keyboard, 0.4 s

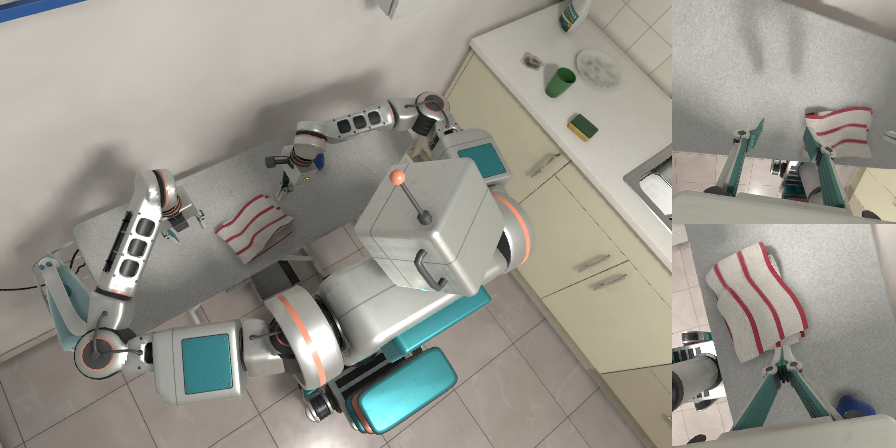R 38 1198 631, -23 96 -15, -52 1 86, 0. L -208 1139 472, 12 99 7, 83 -14 55, 69. Camera 2141, 15 90 41, 99 -17 0

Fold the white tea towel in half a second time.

R> a47 f32 w8
